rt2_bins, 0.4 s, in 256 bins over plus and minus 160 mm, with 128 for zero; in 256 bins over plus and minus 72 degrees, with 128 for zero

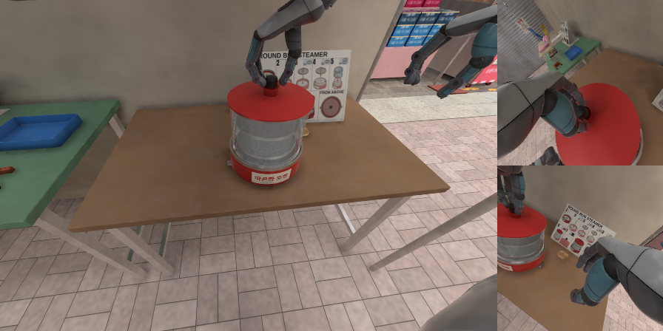R 496 -581 317, 1 17 -98, 100 -8 0, 54, tips 21 21 153, 34 95 155, 9 96 154. L 683 -269 306, 0 0 -100, -42 -91 0, 33, tips 21 -31 153, 34 -85 155, 9 -84 154. Base. Camera 252 -30 491, 64 -26 -73, -37 -93 0

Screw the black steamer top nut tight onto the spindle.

0 128 128 128 128 128 128 137 128 128 128 128 128 128 128 128 128 128 128 128 128 128 127 206 128 123 128 128 133 128 128 132 128 128 128 128
